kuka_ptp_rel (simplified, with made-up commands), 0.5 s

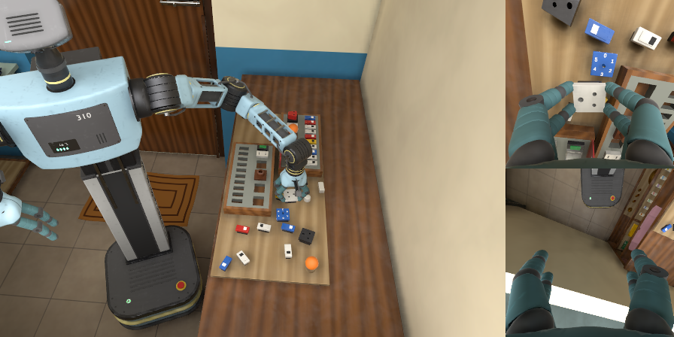R joints 126 44 -101 115 -60 93 159, 380 -130 427, 0 0 -100, 0 100 0, 112, tips 19 -66 131, 19 66 131, -19 66 131, -19 -66 131. L joints -46 49 44 97 -118 85 -124, 232 585 100, -2 -1 -100, -21 -98 2, 39, tips 18 27 130, 19 -28 131, -19 -28 130, -19 27 130. Torso joints 806. Base. Camera 926 226 1132, -62 20 -76, 30 95 0

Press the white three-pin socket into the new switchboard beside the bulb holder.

R: PTP_REL {A1 0.01, A2 -0.11, A3 0.02, A4 -0.12, A5 0.04, A6 0.04, A7 -0.01}
L: PTP_REL {A1 -4.04, A2 -19.06, A3 2.36, A4 15.95, A5 -9.73, A6 5.30, A7 -10.09}
L: GRIP(24.0)
